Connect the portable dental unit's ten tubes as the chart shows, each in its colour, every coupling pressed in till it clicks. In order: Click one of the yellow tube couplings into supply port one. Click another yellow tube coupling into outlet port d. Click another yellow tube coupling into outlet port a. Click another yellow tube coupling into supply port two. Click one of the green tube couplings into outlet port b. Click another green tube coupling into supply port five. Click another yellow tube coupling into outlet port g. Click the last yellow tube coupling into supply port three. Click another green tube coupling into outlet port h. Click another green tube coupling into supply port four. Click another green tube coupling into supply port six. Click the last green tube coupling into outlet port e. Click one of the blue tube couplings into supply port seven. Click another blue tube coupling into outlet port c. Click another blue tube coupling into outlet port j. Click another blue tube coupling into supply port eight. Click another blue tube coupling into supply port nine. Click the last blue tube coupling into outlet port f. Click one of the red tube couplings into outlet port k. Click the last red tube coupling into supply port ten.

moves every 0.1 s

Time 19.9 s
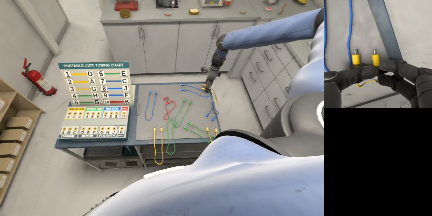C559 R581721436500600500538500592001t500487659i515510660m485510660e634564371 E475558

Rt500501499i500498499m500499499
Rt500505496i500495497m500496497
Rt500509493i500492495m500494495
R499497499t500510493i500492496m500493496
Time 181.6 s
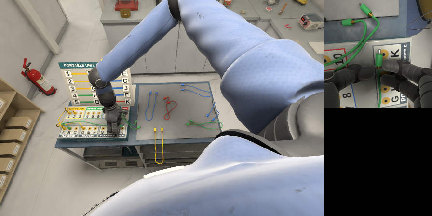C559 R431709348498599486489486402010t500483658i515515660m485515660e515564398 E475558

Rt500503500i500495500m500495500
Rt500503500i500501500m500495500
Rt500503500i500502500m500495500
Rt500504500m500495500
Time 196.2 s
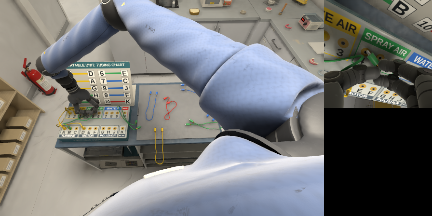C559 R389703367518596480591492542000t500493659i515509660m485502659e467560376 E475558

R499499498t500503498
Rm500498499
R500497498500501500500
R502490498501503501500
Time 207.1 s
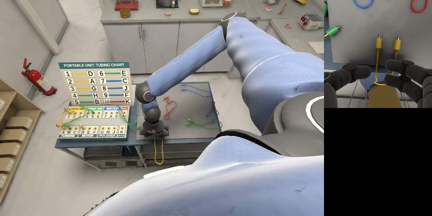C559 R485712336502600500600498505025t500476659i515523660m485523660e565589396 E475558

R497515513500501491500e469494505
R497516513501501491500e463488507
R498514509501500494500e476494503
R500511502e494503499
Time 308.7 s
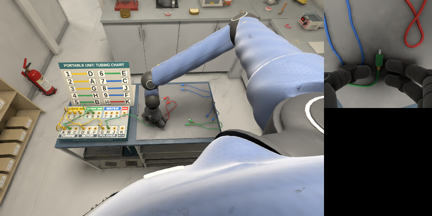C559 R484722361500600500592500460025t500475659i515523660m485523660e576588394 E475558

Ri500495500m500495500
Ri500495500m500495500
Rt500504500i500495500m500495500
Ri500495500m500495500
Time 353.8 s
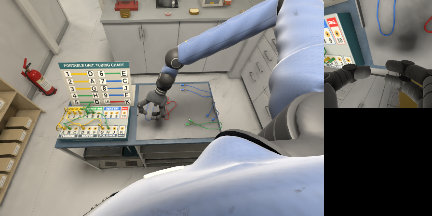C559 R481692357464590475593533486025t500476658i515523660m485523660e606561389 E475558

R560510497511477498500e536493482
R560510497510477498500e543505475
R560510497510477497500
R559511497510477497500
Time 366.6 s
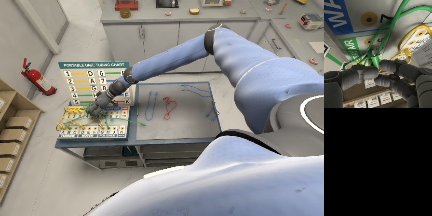C559 R389698368422559477507471405000t500490659i515511660m485503660e555599393 E475558

R502500503
R504501507
R504501507
R503502505
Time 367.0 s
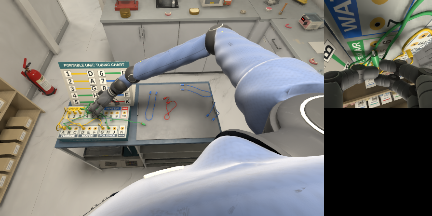C559 R391699371422559476507471405000t500490659i515511660m485503660e556598393 E475558

R502505503
R500507500
R498505495
R497502491
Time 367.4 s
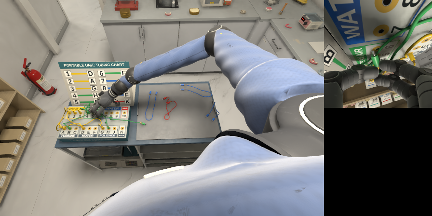C559 R391701371422559476507471405000t500490659i515511660m485503660e555600393 E475558

R498500492
R499500494
R499503496
R499505497
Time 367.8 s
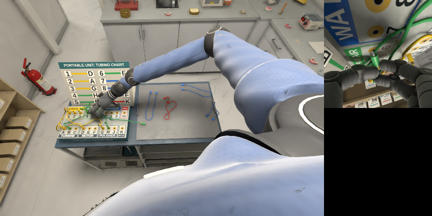C559 R390702370422558477507471404000t500490659i515511659m485504660e555601393 E475558

R500505498t500504498i500498500m500497499
R502504498
R505502498
R507499499
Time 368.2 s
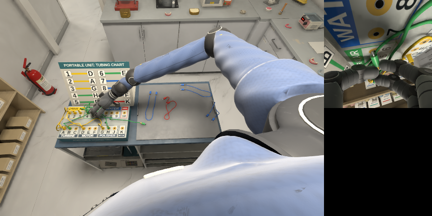C559 R391702370422559477507471404000t500490660i515511660m485503660e556601393 E475558

R510497500i500498499
R511494500t500504497i500497499e510494501
R511495501e510494501
R510496501e508496501
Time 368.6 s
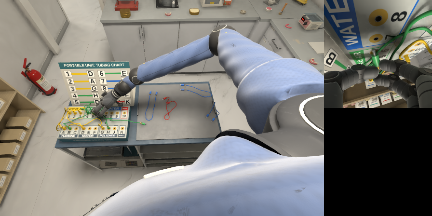C559 R396701371423559477507471404000t500490660i515511660m485503660e560599393 E475558

hold
hold
R499499499
R500499499
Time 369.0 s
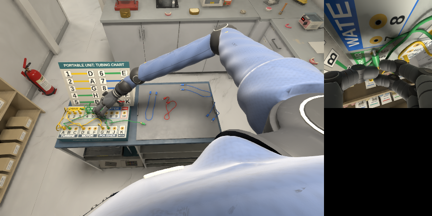C559 R397700371423559477507471405000t500490660i515511660m485503660e561598393 E475558

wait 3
R500499499
hold
hold
R500496499
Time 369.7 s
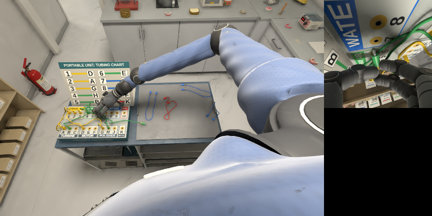C559 R397700371423559477507471405000t500490660i515511660m485503661e561598393 E475558

R500494499
R498493499
R495493498
R490495496
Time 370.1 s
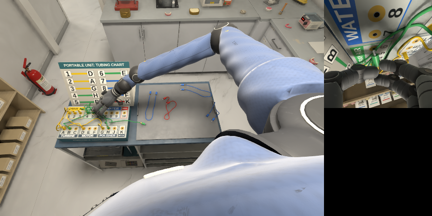C559 R396698371422559477507471404000t500490660i515511660m485503661e561597393 E475558

R485498495
R484499495
R487499496
R493498497
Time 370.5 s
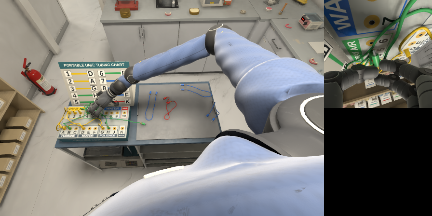C559 R390698369423559476507471405000t500490660i515511660m485503661e556599393 E475558

R498498498
hold
hold
hold
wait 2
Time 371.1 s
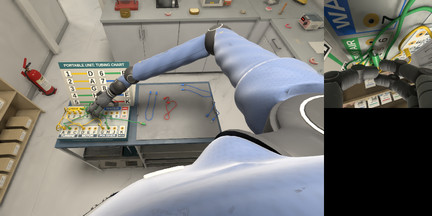C559 R390698369423559477507471405000t500490660i515511660m485503661e555599393 E475558

R498499498
hold
hold
hold
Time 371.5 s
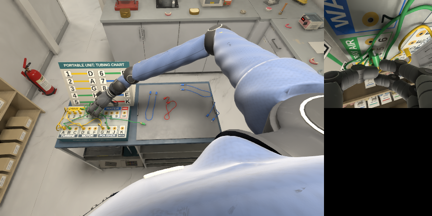C559 R389698369423559477507471405000t500490660i515511660m485503661e555599393 E475558

R502500503
R504501506
R504501506
R503502505
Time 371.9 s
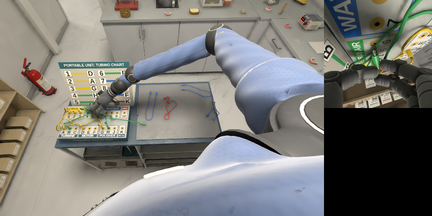C559 R391699371422559476507471405000t500490660i515511660m485503661e556599393 E475558

R501505503
R500507499
R498504495
R497501492e495500500
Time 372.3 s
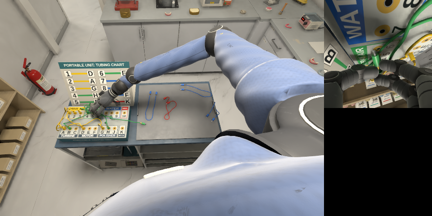C559 R391701372422559476507471405000t500490660i515511660m485503661e556600393 E475558

R497500492
R498501494
R499504496
R500506497
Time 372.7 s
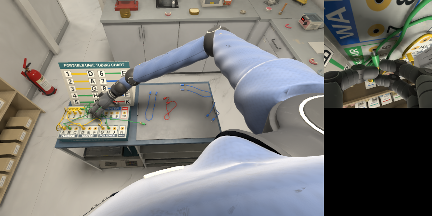C559 R390702370422559477507471404000t500490659i515511660m485504661e555600393 E475558

R501506498
R502505498
R504502498
R507499499
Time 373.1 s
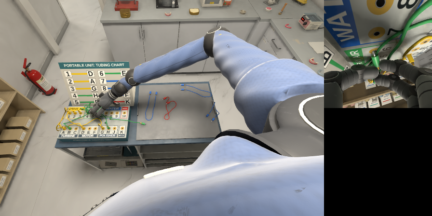C559 R391702370422559477507471404000t500490659i515511660m485504660e555601393 E475558

R511497499
R513496500
R512495500
R510496500t500505497
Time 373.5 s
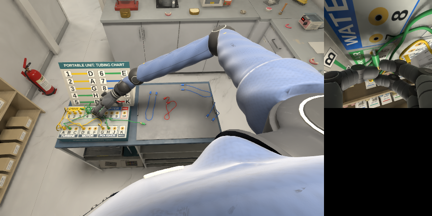C559 R396701370422559477507471404000t500490660i515511660m485503661e560599393 E475558

R504497499
R500498499
hold
hold
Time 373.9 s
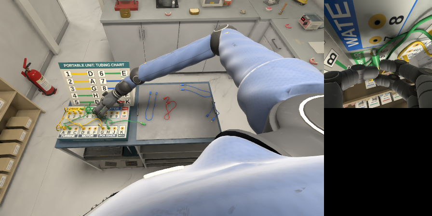C559 R397701370423559477507471405000t500490659i515511660m485504661e561599393 E475558

hold
hold
R500499499t500506496i500496497m500496497
R500499499
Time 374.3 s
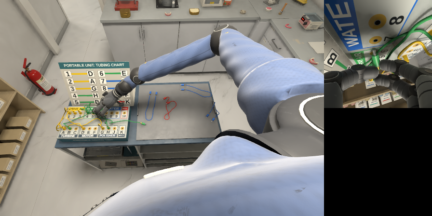C559 R397701371422559477507471405000t500490659i515511660m485504661e561599393 E475558

R500499499
hold
hold
R500497499
R500495499
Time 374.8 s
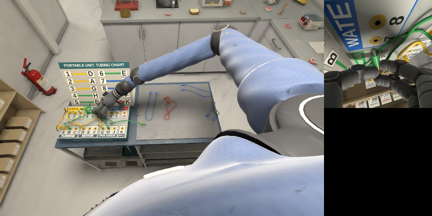C559 R397700371422559477507471405000t500490659i515512660m485504661e561599393 E475558

R498493499
R496492498
R490494497
R484497496
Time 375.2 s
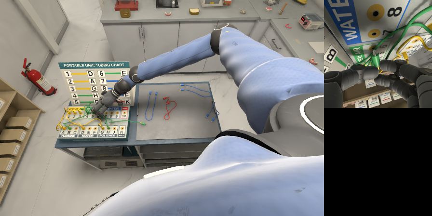C559 R395698370422559477507471405000t500490659i515512660m485504661e560598393 E475558

R484499496
R488499497e488499501
R494498498e493498501
hold
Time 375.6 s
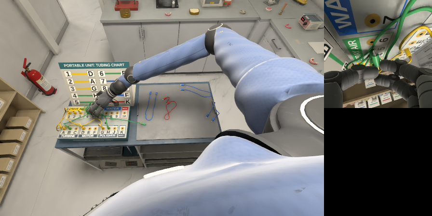C559 R390698370423559477507471405000t500490659i515512660m485504661e555598393 E475558

R500499498
hold
hold
hold
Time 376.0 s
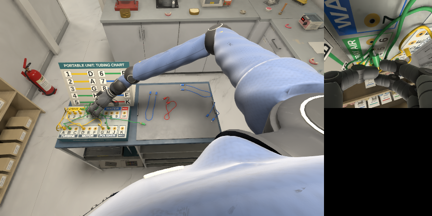C559 R390698369422559477507471405000t500490659i515512660m485504661e555598393 E475558

R498499499
hold
R499499498
hold
hold
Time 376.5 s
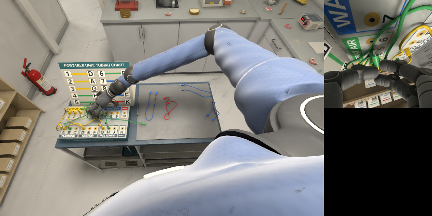C559 R390698369422559477507471405000t500490659i515512660m485504661e555598393 E475558

hold
R503492500499502498500
R507486500497504495500
R506488500493509490500t500507496i500494498m500495497
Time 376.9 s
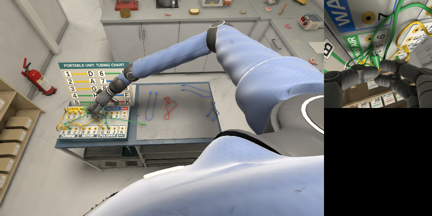C559 R392695370425562478501467405000t500490659i515512660m485504661e556596394 E475558

R504493500489515485500
R503495501488519482500t500508495i500493497m500494496
R503496502488521481500t500510494i500492496m500493495e479485506
R503497501488523481500t500511493i500491496m500492495
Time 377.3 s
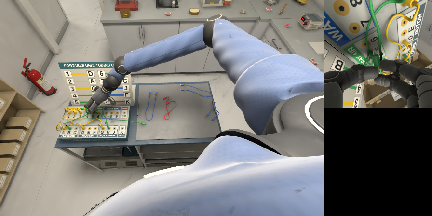C559 R394693371437576486464455418000t500490659i515511660m485504661e551591396 E475558

R503497502489524481500t500512492i500490495m500491494
R503498501491525482500t500513491m500490493
R504499502493526482500
R503499502494527483500e462491500
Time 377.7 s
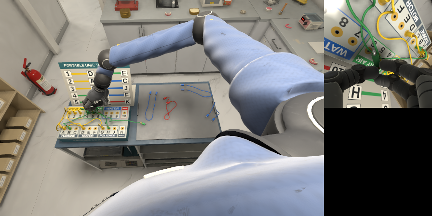C559 R396693373455589495426460447000t500490659i515511660m485503660e540588397 E475558

R502499502495527484500
R502500502497528484500
R503500502498529485500
R502500501500530486500e454495493
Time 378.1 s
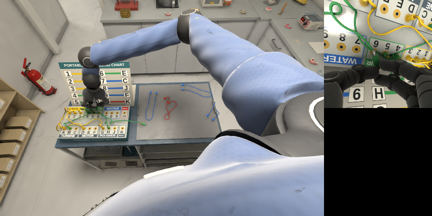C559 R399694375475597505404476486000t500490659i515511660m485503660e525586396 E475558

R503501501502530486500e452491492
R502501501503530487500e447477492
R502501501505530489500e441462491
R502501502507530489500e438457487
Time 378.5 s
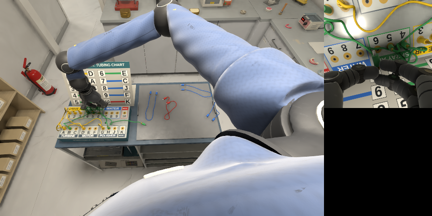C559 R400695376496598517405491530000t500490659i515511660m485503660e503576392 E475558

R503502502508530490500e436460481
R502502502509530491500e437463476
R503502502510529492500e440472472
R502502501512527493500e447484470
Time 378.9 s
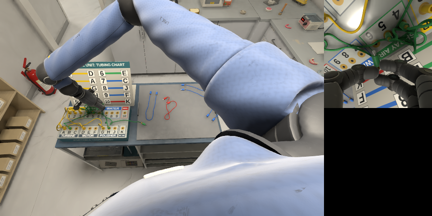C559 R403697378518595527426494568000t500490659i515511660m485503660e478561383 E475558

R501504500512524494500e451495469
R501507501509518496500e465504476
R501509501506511497500e480511484
R501506500503505498500e488510490
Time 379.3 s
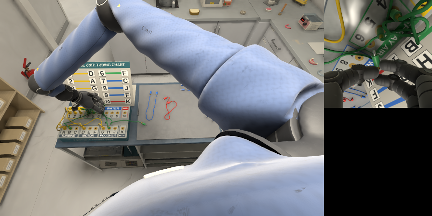C559 R404700378529590532444489582000t500490659i515511660m485503660e464560374 E475558

Rt500511492i500491495m500491494
R500499499501500500500t500508495i500494497m500494497
R500499498t500506496i500495498m500495497
hold
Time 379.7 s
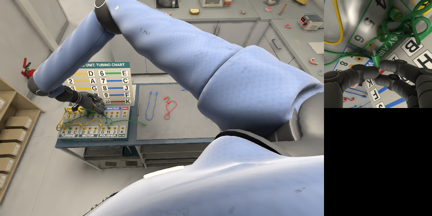C559 R403700378530590533444489582000t500490660i515511660m485503661e463561373 E475558

hold
hold
R501499499
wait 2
R500498499
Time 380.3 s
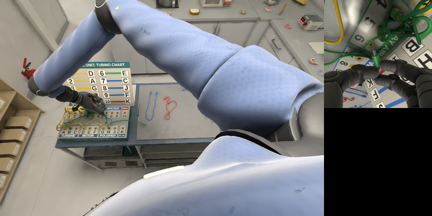C559 R404700378530590533444489582000t500490660i515511660m485504661e463561373 E475558

hold
hold
R501505498
R501510498
R500510498
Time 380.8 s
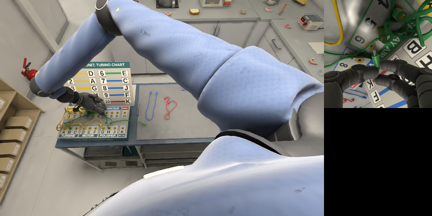C559 R404703378530590533444489582000t500490660i515511660m485504661e463563373 E475558

R500507498
R500504498
R500501498
R499500494
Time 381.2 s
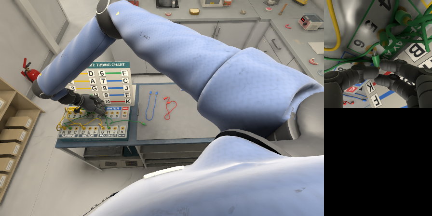C559 R404705378530590533444489582000t500490660i515511660m485504661e463565372 E475558

R499499490
R498499487
R498499485
R498499486m500495497e498509497
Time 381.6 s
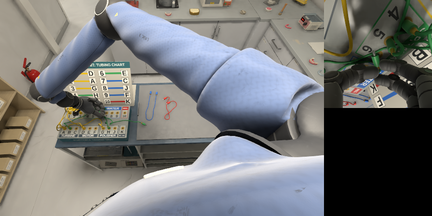C559 R403705373530590533444488582000t500490660i515511660m485504661e461565371 E475558

R498499490e502513499
R500499498t500507495i500494497e504510501
R501497506t500507496i500495498e503502502
R501493508e501493502
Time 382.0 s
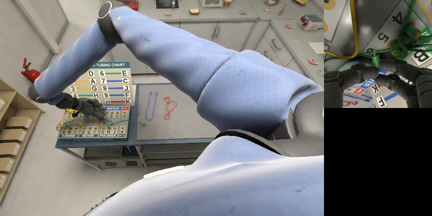C559 R403705372530590533444489582000t500490660i515511660m485504661e463568372 E475558

R501490506e499488501
R501492502e499492500
hold
hold
